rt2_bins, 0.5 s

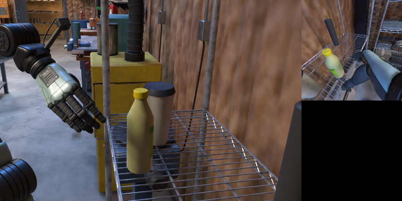R 271 -145 157, 65 10 -75, 15 -99 0, 94, tips 15 -8 124, 21 101 126, 4 102 125, -13 102 122, -28 100 105. Camera 265 -751 404, 21 92 -34, 98 -21 3

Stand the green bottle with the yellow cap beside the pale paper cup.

0 128 119 125 127 130 130 3 128 128 128 128 128 128 128 128 128 128 128 128 128 128 128
